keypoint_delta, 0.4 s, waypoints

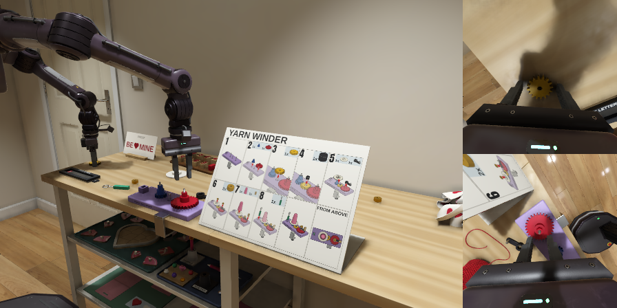R -156 360 1003, 0 100 0, -91 0 -42, 28. L -635 469 1507, 1 100 0, 35 0 -94, 69. Base. Camera 482, 0 28 96, 100 2 0

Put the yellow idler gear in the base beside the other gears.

R501499500499499501499499501 L501501501490500524508500475 B500500500
